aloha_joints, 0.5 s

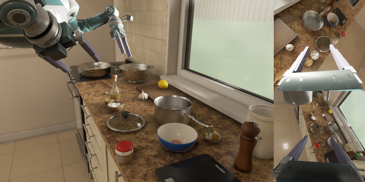R joints 42 58 -31 107 -64 82 -80, 303 -119 363, -7 79 -61, 88 33 33, 80. L joints -48 43 69 124 -86 88 0, 214 374 300, 48 -31 -82, 1 -93 36, 73. Torso joints 807. Camera 649 -584 489, -35 87 -35, 93 37 0
[-0.838, 0.756, 1.209, 2.163, -1.504, 1.537, -0.008, 0.91, 0.737, 1.007, -0.538, 1.874, -1.120, 1.437, -1.400, 1.00, 0.807]

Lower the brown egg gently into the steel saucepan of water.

[-0.735, 0.825, 0.752, 2.259, -1.750, 1.283, -0.060, 0.61, 0.738, 1.006, -0.538, 1.874, -1.120, 1.437, -1.400, 1.00, 0.807]
